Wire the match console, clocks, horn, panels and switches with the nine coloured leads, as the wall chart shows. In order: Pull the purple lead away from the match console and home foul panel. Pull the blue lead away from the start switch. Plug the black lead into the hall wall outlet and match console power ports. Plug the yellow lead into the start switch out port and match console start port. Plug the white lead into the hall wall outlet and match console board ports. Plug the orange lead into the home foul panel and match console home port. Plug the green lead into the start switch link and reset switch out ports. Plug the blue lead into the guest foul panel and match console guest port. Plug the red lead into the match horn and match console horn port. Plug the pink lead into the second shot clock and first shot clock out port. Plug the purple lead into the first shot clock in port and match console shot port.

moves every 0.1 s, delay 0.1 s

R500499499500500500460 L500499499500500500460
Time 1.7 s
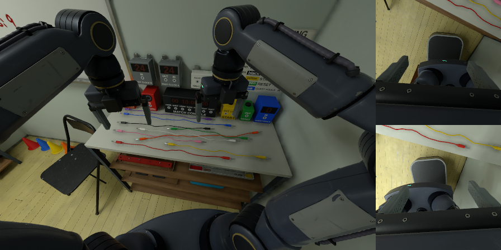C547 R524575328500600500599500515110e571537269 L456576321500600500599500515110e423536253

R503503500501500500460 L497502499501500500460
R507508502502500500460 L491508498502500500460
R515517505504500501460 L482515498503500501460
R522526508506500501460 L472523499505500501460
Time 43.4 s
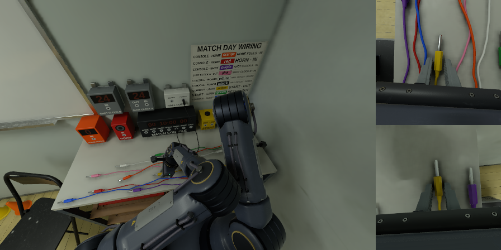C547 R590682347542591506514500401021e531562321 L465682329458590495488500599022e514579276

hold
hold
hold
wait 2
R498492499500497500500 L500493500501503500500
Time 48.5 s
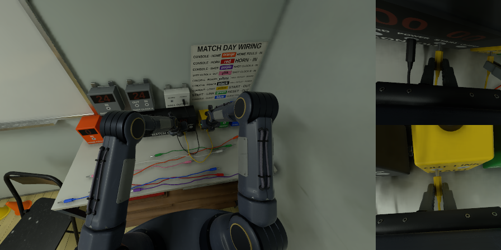C546 R533671403493591540599500516014e548563324 L496671397531583547590459513013e456570314

R497499521 L496500519
R498499518 L496500517
hold
hold
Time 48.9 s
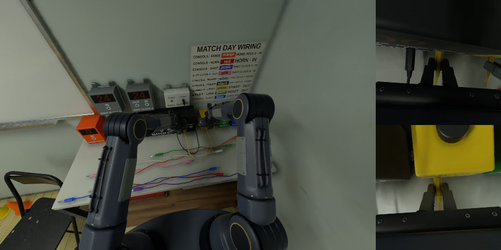C546 R533671406494592539599500516014e548565327 L495671400531584546590459514013e456574317

R500499505 L499500503
R501499499 L499500498
R501499498 L499500497
R501499498
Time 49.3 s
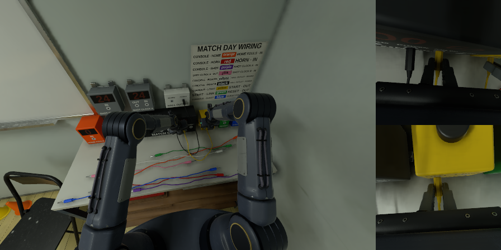C547 R533671404493591541599500516014e548564324 L496671398531583547590459514013e456572314

hold
hold
R501499499501500500513 L499500498500499501514
hold
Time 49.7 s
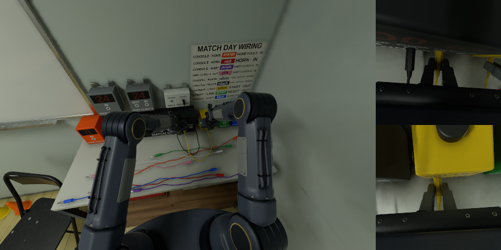C547 R533671404493591541599500516014e548564324 L496671398530583547590459514013e456572314

R501499498
hold
hold
hold
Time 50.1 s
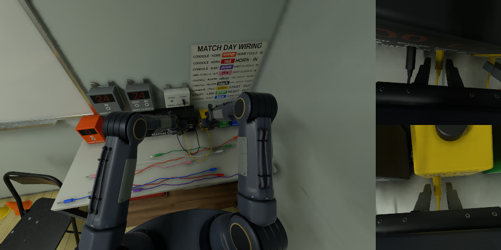C547 R533671404493591542599500516027e548564324 L496671398530583547590460514027e457572314

R499499499501500500500
Le494502502
hold
Le490503503
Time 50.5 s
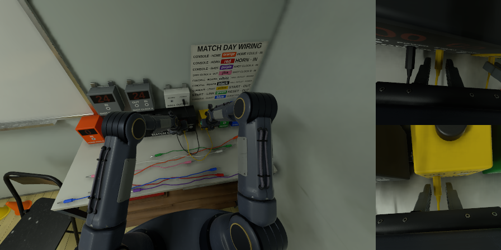C547 R533671404493590542599500516027e548563324 L495671398529583547590460514027e456572314

R500498498 L500498498
R500495496 L498494496
R500489493500501500500 L498489492
R502479487500504500500 L497481485
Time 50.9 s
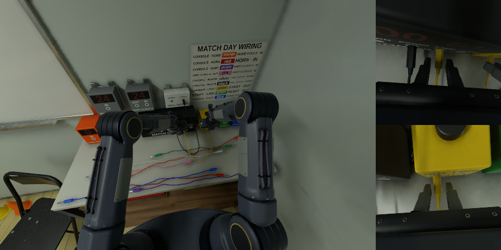C547 R533670403493590542599500516027e548563323 L495670397529583547590460514027e453571314

R503472481500508500500 L494474480
R505474478500512500500 L488474478500498500500
R506480478500516500500 L481480478500494501500
R508488480500518500500 L472489480499489503500
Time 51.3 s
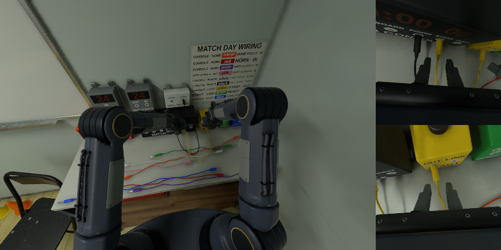C547 R535660396499590543600500502027e545554315 L491660389528583548590460516027e451562307

R508496482500518500500 L467496481498486504500
R508500484500518500500 L464500481498484505500
R508500483500519499500 L462501480498482505500
R508500482499519499500 L463499480498482504500
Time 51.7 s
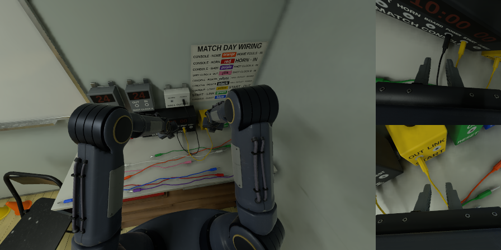C547 R539658388511590542597501474027e535550308 L477659381512585551587466537027e456553298

R508500483500518500500 L464499480498482504500
R508500483500518500500 L464500480497482505500e520496489
R508500482500518500500 L463501479497482505500e517498491
R508501482500518500500 L463501479497482504500
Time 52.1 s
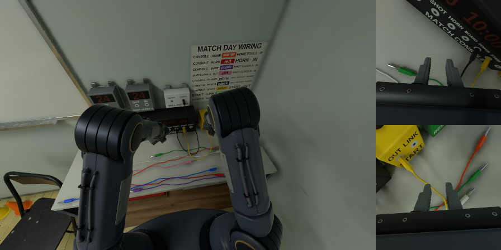C547 R542659381522590537585500448027e524550304 L461659373493587548575473560027e465550291

R508501482500519500500 L463500478496482504500
R508500482500519500500 L464500478496482503500
R508500482500518500500 L464500478496482503500
R508500482499518499500 L465500478496482503500
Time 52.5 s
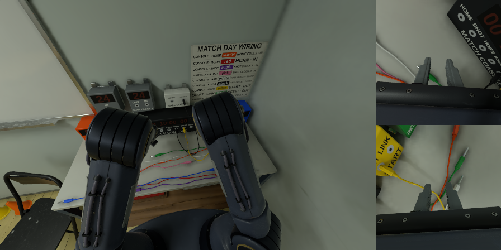C547 R546659373531590529567501426027e516551301 L444659364477589539557480580027e471550288

R507501482499518499500 L465500477496482503500
R506503483500518500500 L465500477496482502500
R506507484500518500500 L465500478496482502500
R505515488500518500500 L465500477495482502500
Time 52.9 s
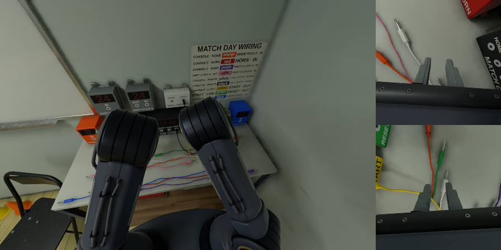C547 R549660366538590519544500410027e509553300 L429659354465590526533487593027e474551288

R503521493500516500500 L466501477495482501500
R502520496500512500500 L467503479495482501500
R500514497500507500500 L472507481495482501500
R500506498500503500500 L482515485495483500500
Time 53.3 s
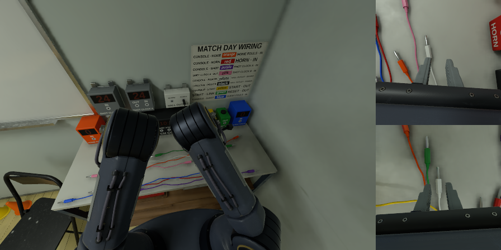C547 R550668363542590510525500403027e504560304 L414661345458591508507494600027e473554292

R500501499 L490520490496485500500e496518522
L496519495497489500500
L500499499500500500500
hold
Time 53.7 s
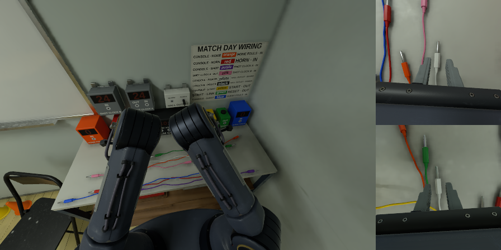C547 R550670363542590510523500403027e503562305 L410668342458591495488500599027e472561301

hold
hold
hold
hold
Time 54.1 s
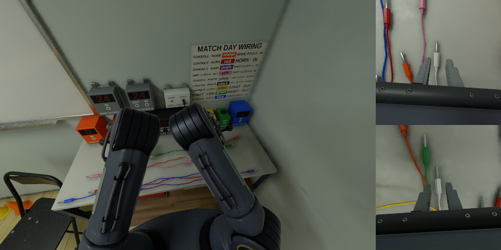C547 R550669363542590510523500403027e503562306 L410666342458591498492499600027e471559299

Re505498502
Re514493504
Re520490505
Re522491506
